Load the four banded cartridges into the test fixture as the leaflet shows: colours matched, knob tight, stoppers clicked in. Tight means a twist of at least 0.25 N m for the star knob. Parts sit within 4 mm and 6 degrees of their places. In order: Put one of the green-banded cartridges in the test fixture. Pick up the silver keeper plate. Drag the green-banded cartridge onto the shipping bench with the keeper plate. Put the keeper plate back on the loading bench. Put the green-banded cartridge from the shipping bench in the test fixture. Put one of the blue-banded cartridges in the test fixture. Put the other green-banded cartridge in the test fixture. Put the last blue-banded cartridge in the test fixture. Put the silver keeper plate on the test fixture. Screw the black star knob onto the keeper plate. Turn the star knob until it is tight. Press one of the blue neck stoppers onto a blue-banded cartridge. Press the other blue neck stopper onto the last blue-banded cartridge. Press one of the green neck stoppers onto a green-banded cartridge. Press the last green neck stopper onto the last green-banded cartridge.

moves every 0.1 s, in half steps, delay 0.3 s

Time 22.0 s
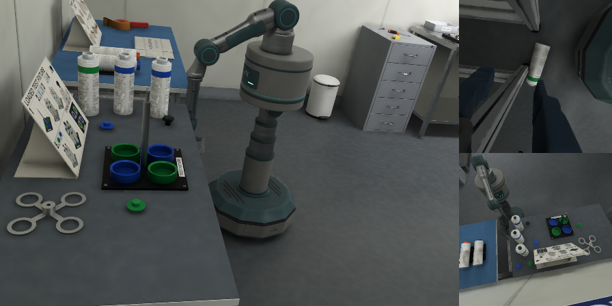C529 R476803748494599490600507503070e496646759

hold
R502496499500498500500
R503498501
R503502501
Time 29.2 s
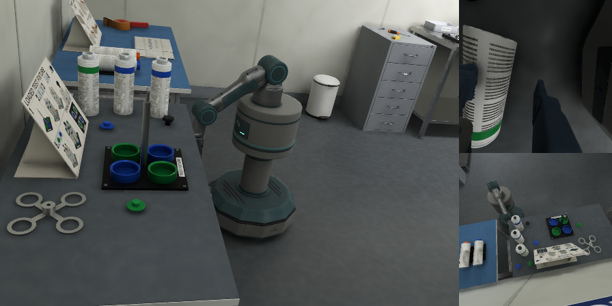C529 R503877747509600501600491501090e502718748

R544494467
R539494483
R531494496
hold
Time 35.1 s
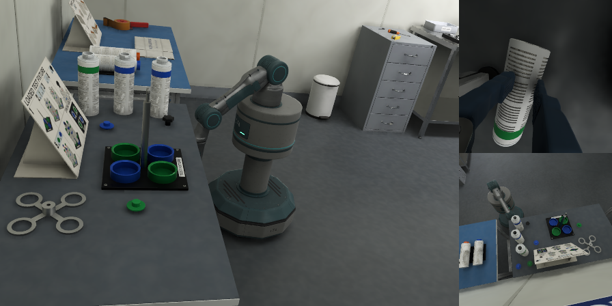C529 R493877736494600500600506503038e506718741

R560502544502502481500
R562502545502502481500
R567504545500502482500
R568504543500502482500
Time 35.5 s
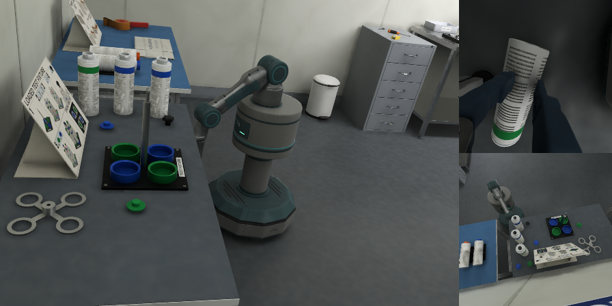C529 R496876740499600501600501503038e504718744

R569504542498502483500
R569504540498502483500e493506526
R566504534e490508516
hold
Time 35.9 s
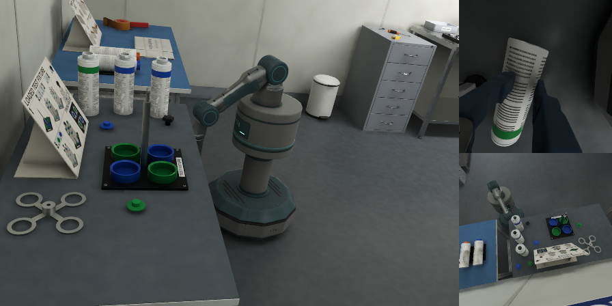C529 R498876743503600501600497504038e503717747

R500500500500500500500
hold
hold
hold
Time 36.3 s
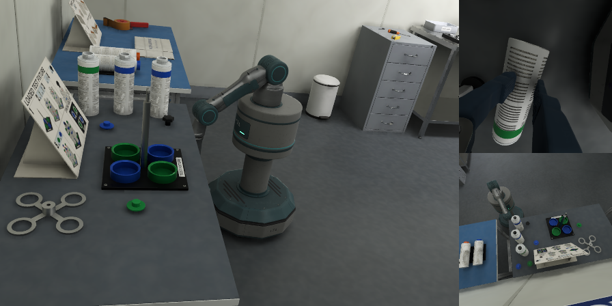C529 R498876745504600500600496503036e502718748

R520496510500500496500
R518494509
hold
hold
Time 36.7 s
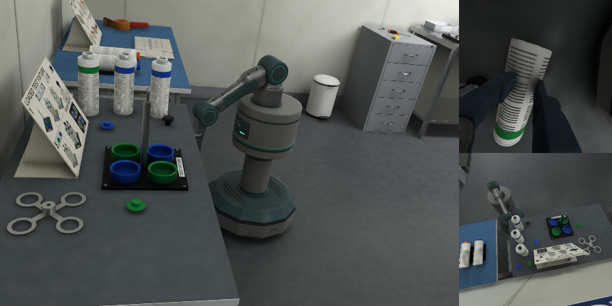C529 R496876744502600500600498504037e502718747

hold
hold
R515496508
hold
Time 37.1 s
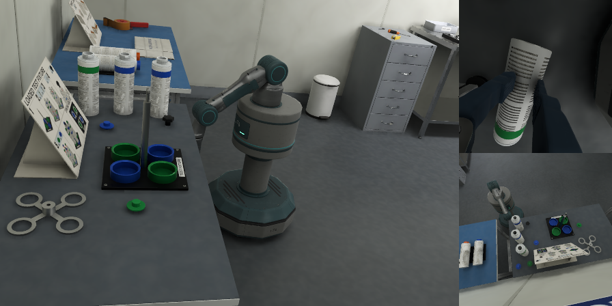C529 R496876744503600500600497504037e502717747

hold
R512496507502500499497
R514496506501502497500
R519496506
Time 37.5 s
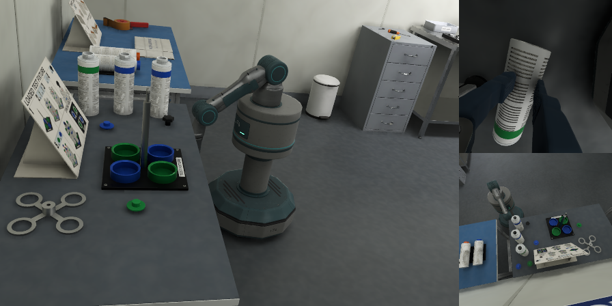C529 R497876744503600500600497504037e502717747

R521496506501500497496
R523496506500500496500
R523496506500500496496
R525496506500500496500
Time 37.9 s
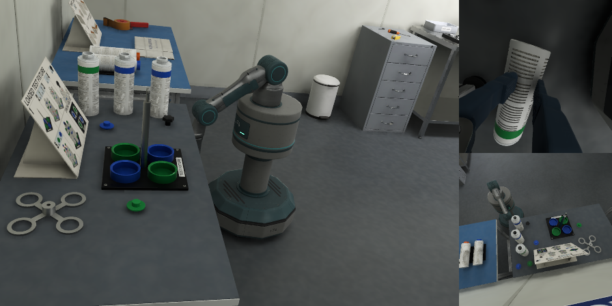C529 R498876744504600500600496504031e502717747

R522496505500500496496
R521498503
R520498504501502497497
R520498504500502496500
